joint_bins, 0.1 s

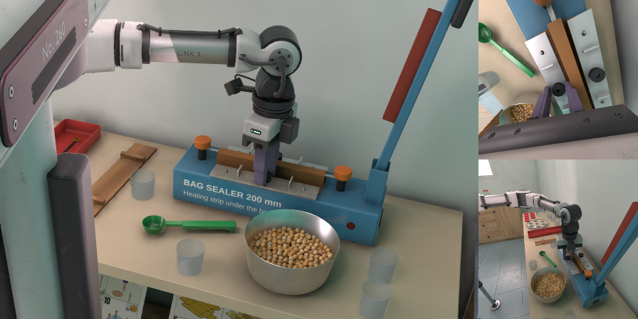R joints -6 88 90 90 -88 -90 -149, 672 -353 94, 0 1 -100, 90 -43 0, 28. Torso joints 612. Base. Camera -300 -310 710, 85 0 -52, 4 -100 7

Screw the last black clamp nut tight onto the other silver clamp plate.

128 128 128 129 130 128 117 0 128 128 128 128
